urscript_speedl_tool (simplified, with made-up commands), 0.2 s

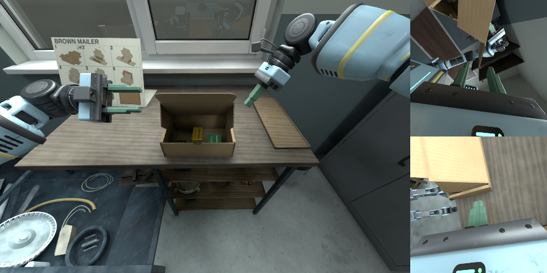R 147 244 406, -51 85 -14, 0 17 99, 0. L -173 175 305, 100 0 0, 0 -68 73, 40. Base. Head 0 45. Camera 1148, 0 71 71, 100 0 0

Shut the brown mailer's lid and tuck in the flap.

right: speedl(in_tool([0.000, 0.000, 0.000, 0.00, 0.00, 0.00]), a=5)
right: rq_move(255)
left: speedl(in_tool([0.002, 0.001, 0.002, -0.01, -0.01, 0.01]), a=5)
left: rq_move(162)
set_base([0.000, 0.000, 0.00])
set_head([0.00, 0.00])
